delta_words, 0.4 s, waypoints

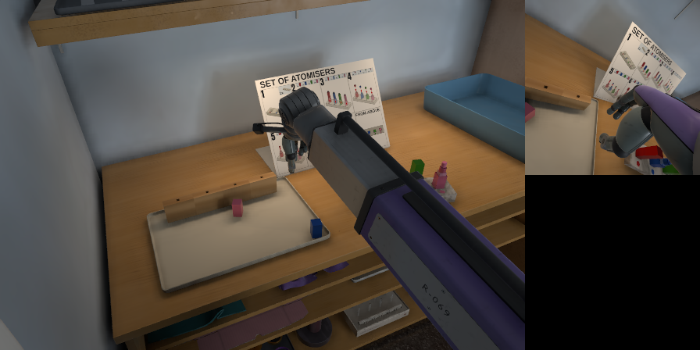R 48 513 786, 0 100 0, 6 0 100, 36, tips 15 22 122, 23 73 123, 6 73 123, -8 31 78, -18 32 70. Base. Camera 1466, -3 57 82, 100 5 0

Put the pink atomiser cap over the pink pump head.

R left 137 down 52 near 17 cw 3t500500500i500500500m500499500r500500499l500500501 B500500500
